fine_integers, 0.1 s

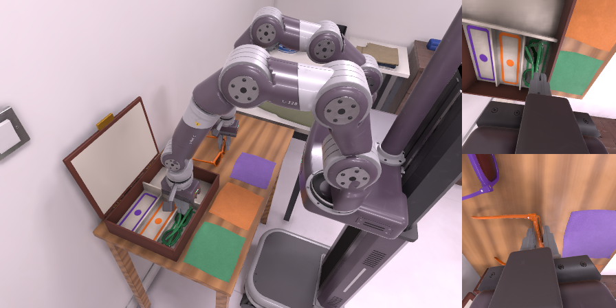R 455 -106 42, 1 0 -100, -98 -18 -1, 20. L 434 262 110, 1 0 -100, -100 0 -1, 2. Base. Camera 160 666 813, 23 -67 -70, -93 -37 5
45500,-10617,4167,-24112,20038,-74,1995,43428,26233,10955,-22216,22159,-91,200,0,0,0

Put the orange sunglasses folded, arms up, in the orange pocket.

45438,-10646,4214,-24116,20069,-134,1695,43403,26201,10953,-22169,22114,-16,600,-9,-1,-1
